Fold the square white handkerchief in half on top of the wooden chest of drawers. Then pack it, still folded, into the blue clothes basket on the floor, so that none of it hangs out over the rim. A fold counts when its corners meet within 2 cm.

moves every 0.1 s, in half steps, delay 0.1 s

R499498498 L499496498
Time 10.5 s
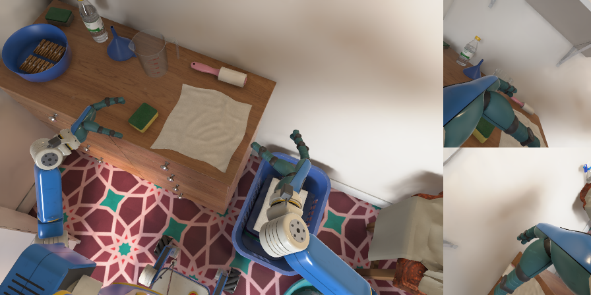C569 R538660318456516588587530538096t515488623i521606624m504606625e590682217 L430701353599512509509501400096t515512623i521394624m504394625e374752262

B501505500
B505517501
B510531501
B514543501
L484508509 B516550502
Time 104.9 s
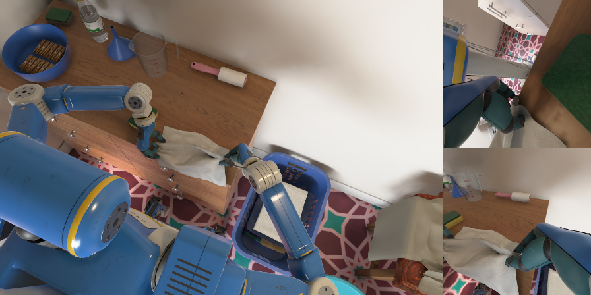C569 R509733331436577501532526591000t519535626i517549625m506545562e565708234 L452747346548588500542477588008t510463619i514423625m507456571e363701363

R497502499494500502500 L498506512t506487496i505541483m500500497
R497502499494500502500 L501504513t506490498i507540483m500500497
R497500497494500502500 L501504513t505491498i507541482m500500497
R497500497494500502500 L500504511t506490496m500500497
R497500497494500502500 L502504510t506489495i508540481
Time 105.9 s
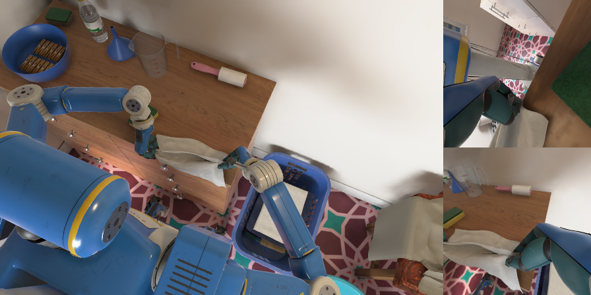C569 R508733328433574494531535588000t519535626i517549625m506545562e565707234 L451747343547588499542479588000t513446615i516436625m507455563e362701362

R496500495494498502500 L499504503
R496498495494500502500 L498504501t506484491i508540478
R496498495494500502500 L497504499
R495500493494500502500 L497504497
R497500493494500502500 L496504495
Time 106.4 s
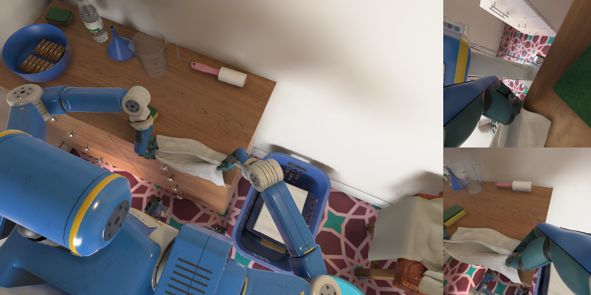C569 R507734327432572491530540587000t519535626i517549625m506545562e566706234 L451747343547588499542478588000t513447616i516437625m507455563e362701362

R497500493 L495504493t506482490
R498500494496500502500 L495502493
R495498493494500502500 L495500493
R495498493 L495498493i507539478
R496498495496500502500
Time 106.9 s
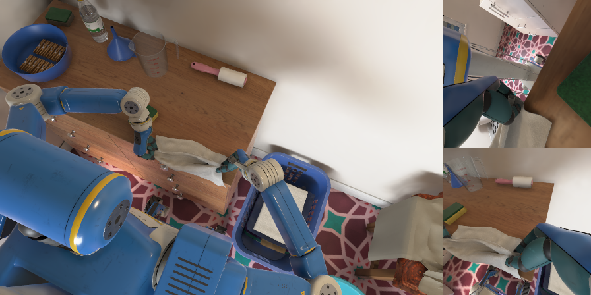C569 R507734325430571488529544585000t519535626i517549625m506545562e566706234 L451747342547588500542478588000t513448617i516438625m507455563e361701362

L497496497
Lt506480488
L497494499t506481490i506537479
Lt505487495i505531485m500499499
Lt504494499i503524490m500499498
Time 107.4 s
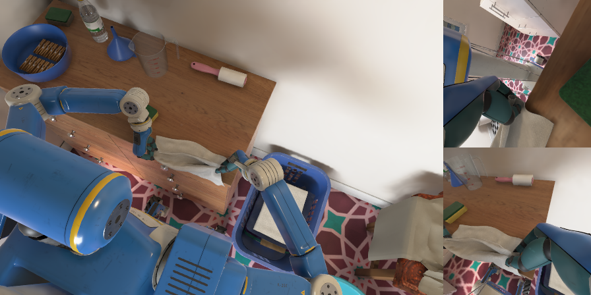C569 R506734325430570486529546584000t519535626i517549625m506545562e566706234 L450746342547588500542478588000t513449617i517439626m507455563e361701362

L499498498t503498500i502521492
Lt503497500
Lm500500501
hold
hold
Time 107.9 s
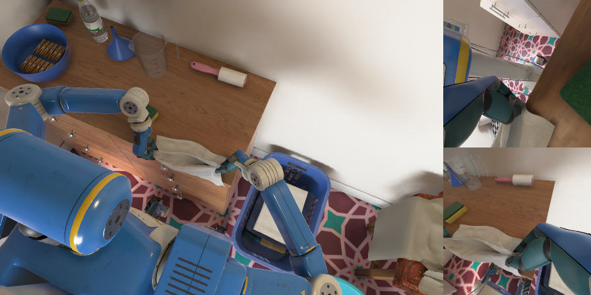C569 R506734325430570486529546584000t519535626i517549625m506545562e566706234 L450746342547588500542478588000t512450619i515439626m507454561e361701362

hold
hold
R500486500503500497500 L500482500
R503474503507502495500 L500464500500498500500
R508462508508504494500 L500444500500496500500
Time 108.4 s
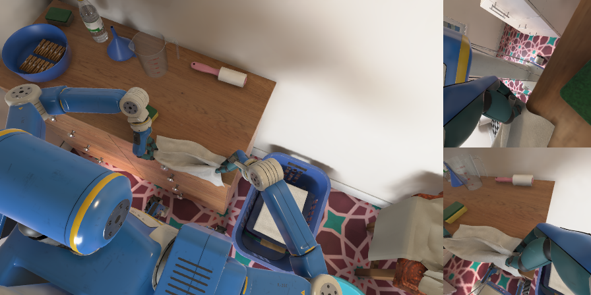C569 R507734325430570487529545584000t519535626i517549625m506545562e566706235 L450745342547588500542478588000t512449619i515438626m507454562e361700362

R511456515510504494500 L500432500498494501500
R515452520512504493500 L502424506
R515450526514504492500 L505424511498496501500
R516450528516502491500 L511428526498496501500
R513452531518502490500 L517436541498496501500
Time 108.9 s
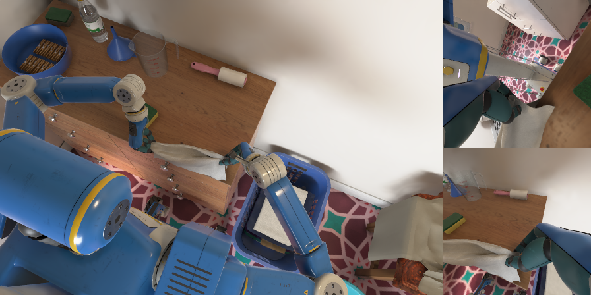C569 R510724329434575496535535587000t519535626i517549625m506545562e568702237 L451729343547588501539479590000t512449619i515438626m507454562e362693365

R515462535520502492500 L524448557
R515474541520502492500 L529462568500498500500
R520484552518502492500 L534474577e540480518
R524488562518500492500 L535484583t505494498i505523491
R528492566518500492500 L535488585t505490496i505527488
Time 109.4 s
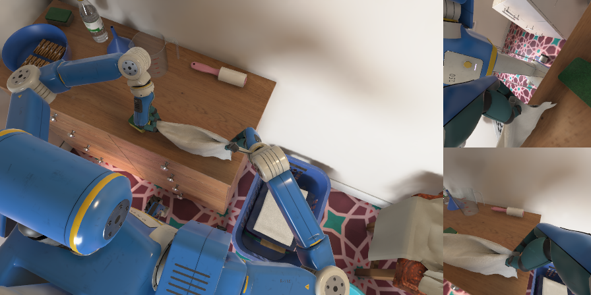C569 R514716340440580509538518591000t519535626i517549625m506545562e569701242 L457718358546589501537480591000t512449619i515438626m507454562e370687370

R531492569518500492500 L535490583t505487493i505531485
R532492571518502492500 L535488583t504481490i500532483
R531492569518500492500 L535488583t506478487i504535480
R530492566518500492500t500530488i505476488m500500501 L533488579t508478488i506534481
R528492562517500493500 L531488574t508477487i506535480
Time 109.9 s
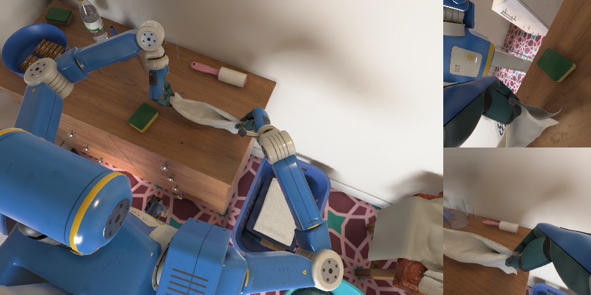C569 R522715356445581520538504592000t519535626i517549625m506545562e568704251 L465716377546589500537480591000t511451619i516442625m507454562e383684373

R520494548513502495500t499526490i504480490 L524490557t508474485i507538477
R514494533509502496500 L517492541t508476486i506536479
R505494517 L507496521i506536478
Lt507481490i505531483e508488503
R499498498502500499500 Lt506487495i503525489m500500499
